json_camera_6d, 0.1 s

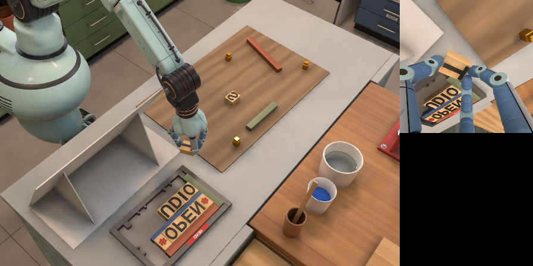R -15 38 1279, 12 65 75, 93 20 -32, 30, tips 0 -47 147, 8 6 148, -9 6 147. Base. Camera 1116, 1 -62 -79
{"arm": {"position": [-0.015, 0.038, 1.279], "rotation": [0.356, -0.737, 0.575, 0.926, 0.197, -0.321], "gripper": 0.030, "thumb": [0.000, -0.047, 0.147], "index": [0.008, 0.006, 0.148], "middle": [-0.009, 0.006, 0.147]}, "base": [0.000, 0.000, 0.000]}

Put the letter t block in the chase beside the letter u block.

{"arm": {"position": [-0.037, 0.081, 1.244], "rotation": [0.467, -0.694, 0.549, 0.873, 0.262, -0.411], "gripper": 0.015, "thumb": [0.000, -0.036, 0.145], "index": [0.008, 0.000, 0.147], "middle": [-0.009, -0.001, 0.146]}, "base": [0.000, 0.000, 0.000]}
